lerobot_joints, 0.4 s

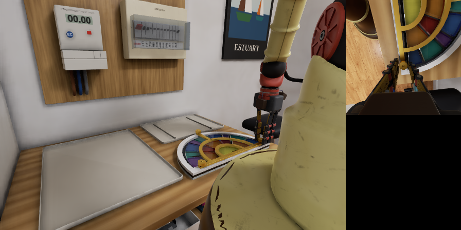R joints 71 20 40 89 -1 30 -135, 210 -514 56, 0 -1 -100, 90 -43 0, 29. Torso joints 292. Base. Camera 92 251 361, 57 -76 -30, -80 -60 0
{"j1.pos": 70.7, "j2.pos": 20.0, "j3.pos": 40.1, "j4.pos": 89.0, "j5.pos": -0.6, "j6.pos": 30.4, "j7.pos": -134.7, "grip.pos": 22, "t1.pos": 292.3, "forward.pos": 0.0, "left.pos": 0.0, "turn_left.pos": 0.0}

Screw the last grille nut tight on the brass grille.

{"j1.pos": 70.7, "j2.pos": 20.0, "j3.pos": 40.1, "j4.pos": 89.0, "j5.pos": -0.6, "j6.pos": 30.5, "j7.pos": -134.5, "grip.pos": 12, "t1.pos": 292.3, "forward.pos": 0.1, "left.pos": 0.1, "turn_left.pos": 0.0}
